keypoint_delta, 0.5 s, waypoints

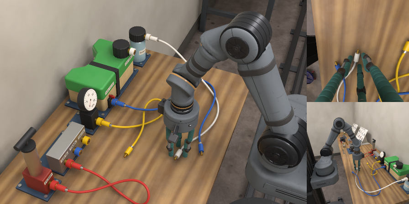R 90 975 753, 1 100 0, -90 1 -44, 36. Base. Camera 989, 1 71 70, 100 -1 0

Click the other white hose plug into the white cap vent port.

R501504500478500490521500511 B500500500
